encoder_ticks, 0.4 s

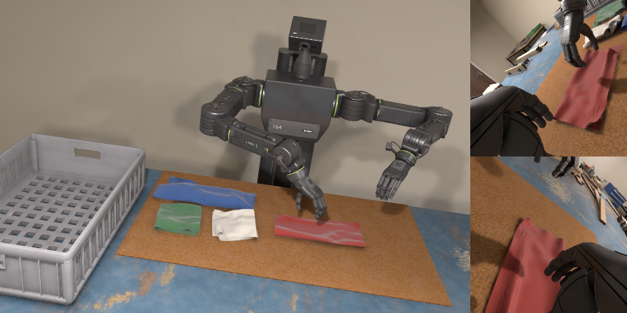R joints 87 18 -91 81 95 -51 -12, 544 66 61, 0 -1 -100, 29 96 -1, 52, tips 12 7 104, 18 71 105, 3 72 105, -11 72 102, -23 74 92. L joints 85 87 -84 120 93 -43 -3, 472 296 120, 14 -12 -98, -81 56 -18, 46, tips 12 -10 105, 17 -69 105, 3 -68 105, -11 -69 102, -23 -71 92. Torso joints 618. Base. Camera 1856 -92 807, -91 -6 -41, -11 99 10
3035,2254,1008,2975,3125,1468,1907,52,12,7,104,18,71,105,3,72,105,-11,72,102,-23,74,92,3016,3039,1090,3417,3106,1554,2018,46,12,-10,105,17,-69,105,3,-68,105,-11,-69,102,-23,-71,92,618,0,0,2048

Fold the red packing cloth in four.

2979,2134,1051,2766,3245,1394,1584,52,12,7,104,18,72,105,3,72,105,-10,72,102,-23,74,92,3021,3063,1117,3301,3415,1478,1617,46,12,-10,105,17,-69,105,3,-68,105,-11,-68,102,-23,-71,92,619,0,0,2048
